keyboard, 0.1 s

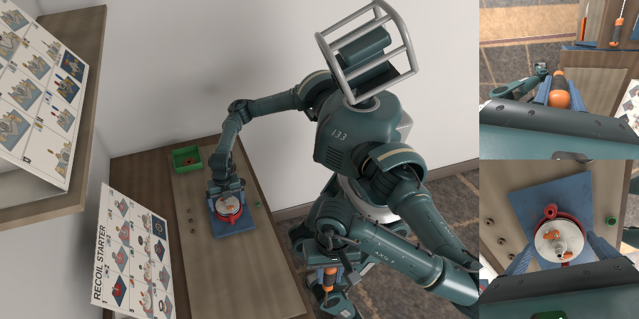R -139 965 835, 0 100 0, 97 0 25, 102. L 132 747 408, 2 100 -3, -100 2 -4, 29. Base. Camera 1030, -6 67 74, 100 10 0

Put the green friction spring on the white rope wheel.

R> d1 r13 L> x28
